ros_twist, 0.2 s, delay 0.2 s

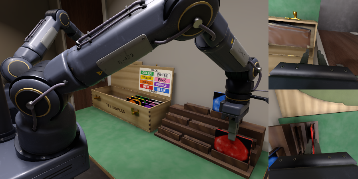R 526 -473 114, 0 0 -100, -100 0 0, 6. L 585 413 188, 21 1 -98, 0 100 0, 28. Base. Camera -38 -610 412, 66 71 -25, 73 -68 -3

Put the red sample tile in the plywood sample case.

right_twist: {linear: {x: -0.001, y: 0.001, z: 0.095}, angular: {x: 0.00, y: 0.01, z: 0.00}}
right_gripper: {position: 0.004}
left_twist: {linear: {x: 0.000, y: 0.000, z: 0.000}, angular: {x: 0.00, y: 0.00, z: 0.00}}
left_gripper: {position: 0.028}
cmd_vel: {linear: {x: 0.000, y: 0.000}, angular: {z: 0.00}}
